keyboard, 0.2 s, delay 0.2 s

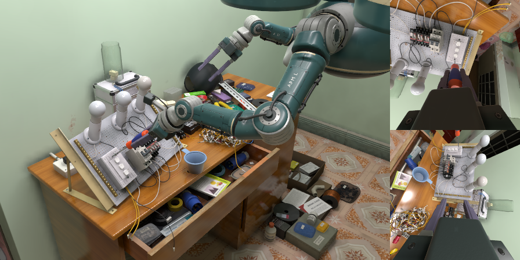R 41 478 1197, -71 69 -15, -69 -63 35, 42. L -167 567 892, -67 65 36, -28 23 -93, 25. Camera 909, 0 51 86, 100 0 0

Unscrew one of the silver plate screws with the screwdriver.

L> r1 s1 k16 e17 j9 x25
